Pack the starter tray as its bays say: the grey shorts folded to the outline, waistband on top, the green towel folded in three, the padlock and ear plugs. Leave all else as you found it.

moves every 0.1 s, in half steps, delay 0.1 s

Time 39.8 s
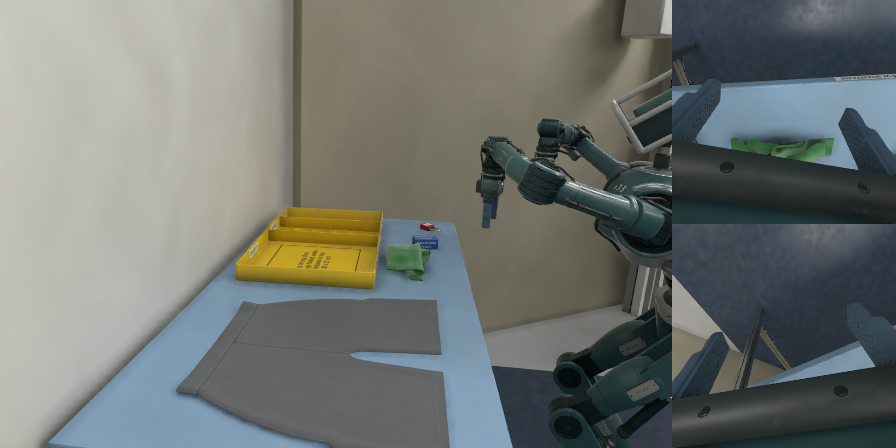C515 R668587675500600500459500409110e713545734 L615598628501600500459500409110e621553555

hold
R497496501 L497496496
R493492501499498502500 L495490491500498500500
R482480500501494503500 L488476479501496503500
R471468501502490505500 L481460466500492504500
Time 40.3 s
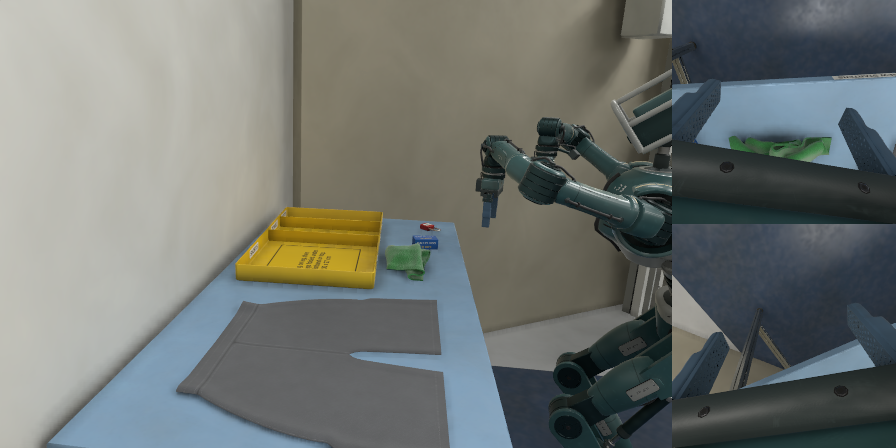C515 R667586675500600500460500409110e713545733 L615597627501600500460500408110e621553555

R462458502502488505500 L475446455502490505500
R456452503501488507500 L471440449502490505500
R454448504501486507500 L469436445502488505500
R452446504501486507500 L467434444499488506500e524466463
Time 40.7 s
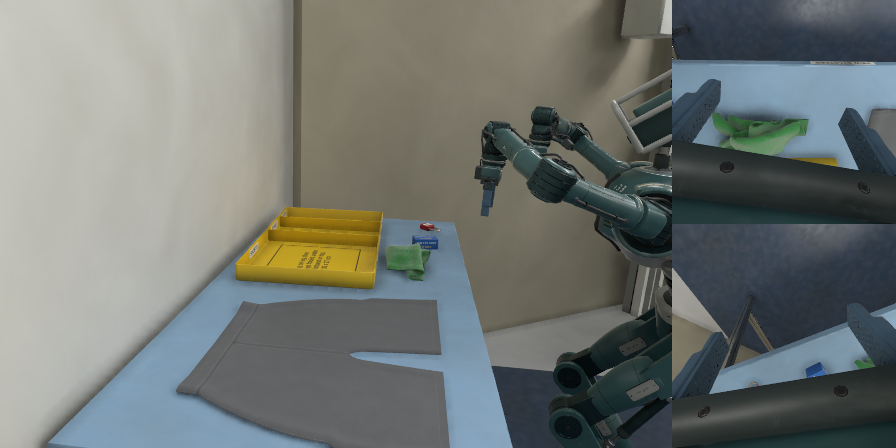C515 R658577676495600501468499405110e709542730 L609585618497600501466500406110e623550548

R452446504501486507500e487468472 L467432444499488506500e528458465
R452446504503486508500e493458468 L469432443501488507500e532458466
R452446504503486508500e489466468 L469434443502488505500e533460469
R450448503501486507500e484474468 L468434442502488505500e534460474
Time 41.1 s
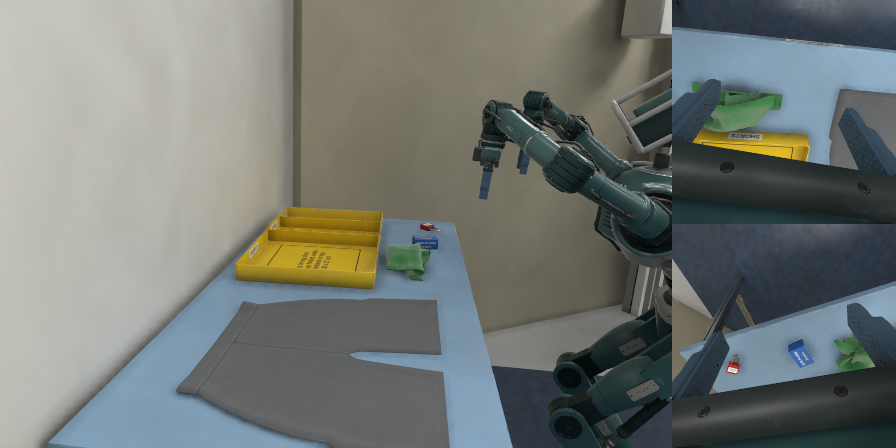C515 R648565677490600501478499402110e706536725 L602571606492600502475500403110e629543540

R451448505501486507500e490468466 L467434444501488507500e536458480
R452446504503486508500e489468464 L469434443499488506500e539454483
R452444504502486510500e482476463 L469432443501488507500e536460490
R450448503500486509500e476484462 L467434444501488507500e531464495
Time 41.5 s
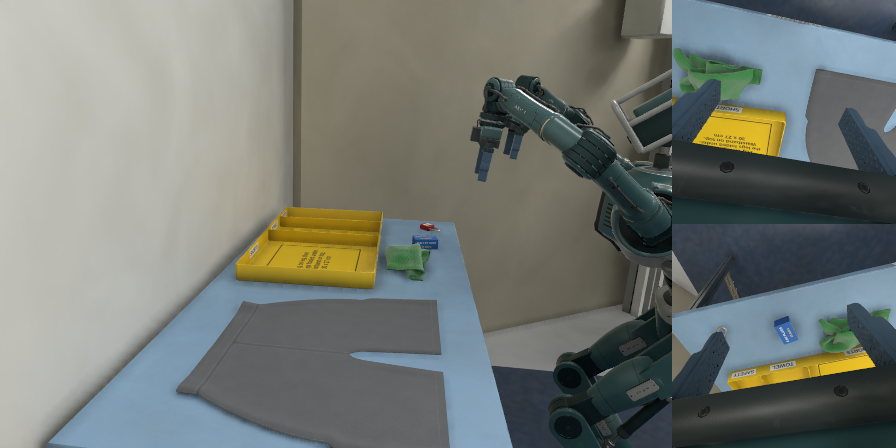C515 R638554678485599501488499401110e703530717 L596557594488599502484500401110e636534535

R454452504501486507500 L470438448499490506500e527470500
R459456503502488505500 L473444454499490506500e518476504
R471466501502492505500 L480458464500492504500
R479478501502494505500 L487472476
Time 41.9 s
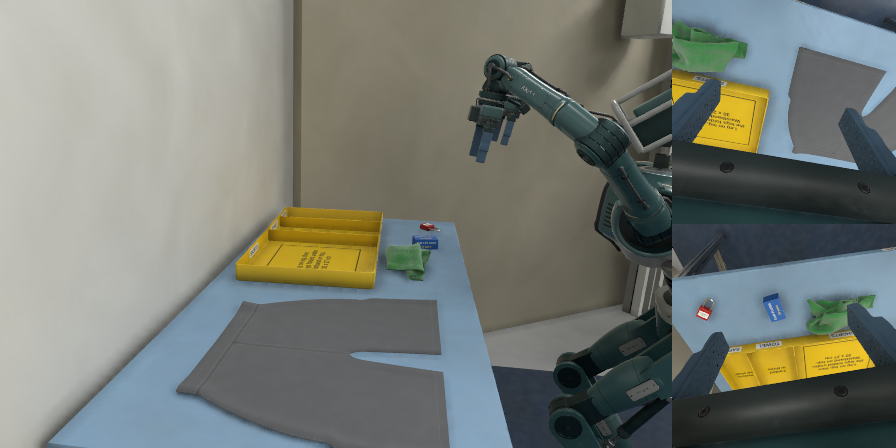C515 R628544679481598500497500400110e698527709 L589545583484599501491500400110e642528535

R488488501 L494486488501498503500
hold
R500500500500500500500
hold
